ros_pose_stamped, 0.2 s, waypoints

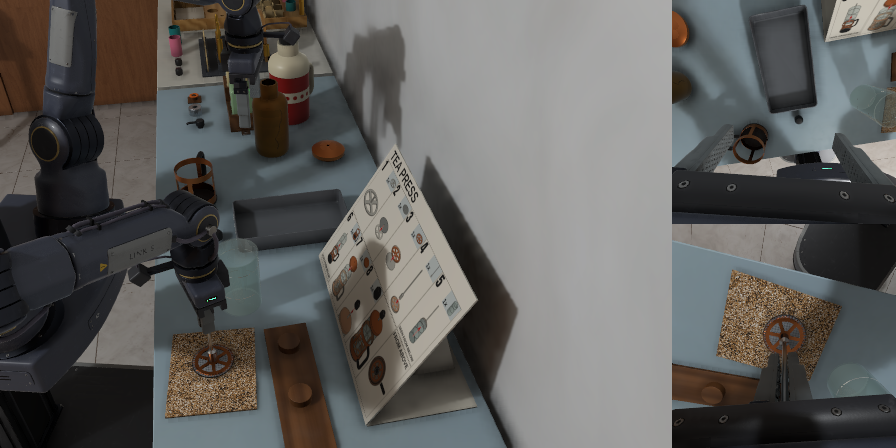R 408 -161 108, 0 0 -100, -54 84 0, 8. L 433 231 302, 0 0 -100, 0 -100 0, 110. Base. Camera 657 -877 912, -4 78 -63, 100 6 1
right_pose: {position: {x: 0.4081, y: -0.1611, z: 0.1079}, orientation: {x: 0.283, y: -0.959, z: -0.001, w: 0.001}}
right_gripper: {position: 0.0082}
left_pose: {position: {x: 0.4330, y: 0.2310, z: 0.3020}, orientation: {x: -1.000, y: 0.000, z: 0.001, w: 0.000}}
left_gripper: {position: 0.1100}
base: {forward: 0.0000, left: 0.0000, turn_left: 0.000}

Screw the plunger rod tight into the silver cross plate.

right_pose: {position: {x: 0.4082, y: -0.1610, z: 0.1079}, orientation: {x: 0.282, y: -0.959, z: -0.001, w: 0.001}}
right_gripper: {position: 0.0001}
left_pose: {position: {x: 0.4331, y: 0.2312, z: 0.3019}, orientation: {x: -1.000, y: 0.000, z: 0.000, w: 0.000}}
